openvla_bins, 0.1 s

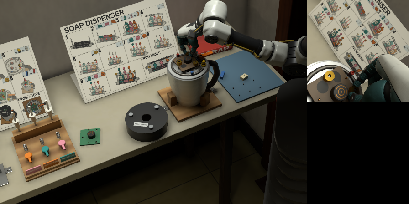R 124 -176 1811, 8 71 70, -76 -41 51, 3, tips 17 34 123, 16 59 125, 7 45 63, -10 43 56, -22 41 51. Base. Camera 2150, -7 -71 -70

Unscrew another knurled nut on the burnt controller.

128 128 129 128 124 124 0 128 128 128 128 128 128 128 128 128 128 128 128 128 128 128 128 128 128
